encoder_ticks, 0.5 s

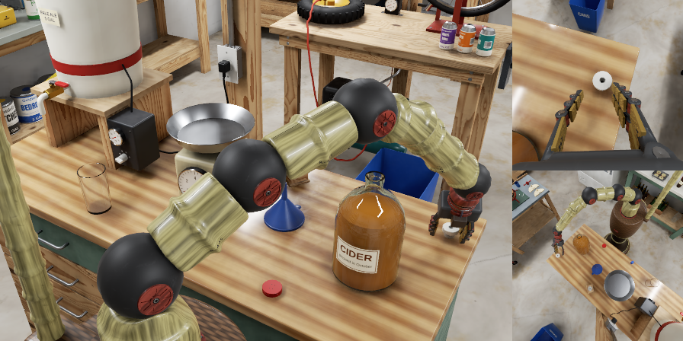R joints 27 60 7 67 39 32 102, 821 -290 42, 43 16 -89, 35 -94 0, 61. Torso joints 335. Base. Camera -379 -494 974, 70 46 -55, 54 -84 -2
2350,2728,2126,2813,2493,2415,3208,61,335,0,0,2048

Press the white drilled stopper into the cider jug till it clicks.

2344,2769,2103,2759,2465,2440,3256,66,335,0,0,2048
